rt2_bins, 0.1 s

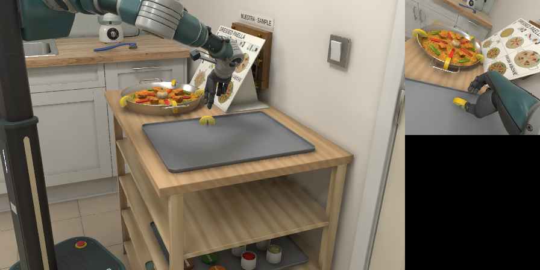R 423 -362 78, -14 11 -98, 63 77 0, 26, tips 15 26 125, 24 67 125, 6 68 125, -10 40 66, -22 39 59. Base. Camera -540 -1327 519, 64 66 -38, 72 -69 1

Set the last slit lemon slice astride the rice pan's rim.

0 128 128 128 128 129 127 185 128 128 128 128 128 128 128 128 128 128 128 128 128 128 128 128 128 128
